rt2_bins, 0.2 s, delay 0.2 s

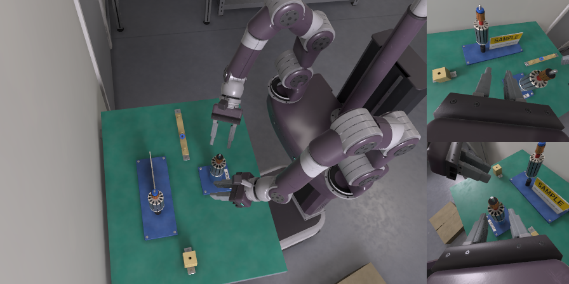R 356 -88 186, 44 61 -66, 82 -58 0, 46. L 431 54 167, 59 -50 -64, -64 -76 0, 30. Base. Camera 696 417 1225, -26 -43 -86, -91 40 8

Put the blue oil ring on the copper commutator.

0 139 106 112 108 140 133 130 128 128 128 128 128 128 175 128 128 128
